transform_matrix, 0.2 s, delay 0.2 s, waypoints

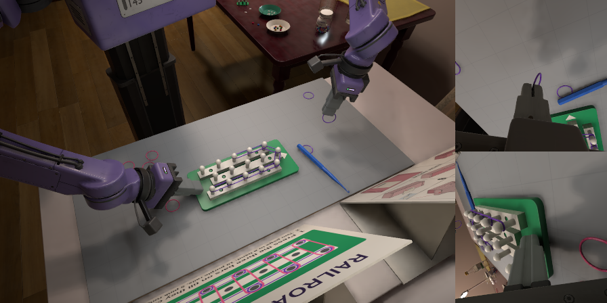R 444 -157 32, 20 76 -62, -15 -61 -78, 0. L 507 223 90, -9 -9 -99, 68 -73 0, 2. Base. Camera 760 -313 612, -48 38 -79, 64 77 -1
right matrix: 0.968 -0.152 0.199 0.444 -0.250 -0.605 0.756 -0.157 0.005 -0.782 -0.624 0.032; gripper: 0.000
left matrix: 0.724 0.683 -0.094 0.507 0.677 -0.730 -0.092 0.223 -0.131 0.003 -0.991 0.090; gripper: 0.002
base: 0.000 0.000 0.000

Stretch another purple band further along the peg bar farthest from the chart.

right matrix: 0.969 -0.158 0.192 0.444 -0.248 -0.616 0.748 -0.158 0.000 -0.772 -0.636 0.023
left matrix: 0.912 0.395 -0.111 0.481 0.392 -0.919 -0.048 0.114 -0.121 0.000 -0.993 0.110; gripper: 0.003
base: 0.000 0.000 0.001
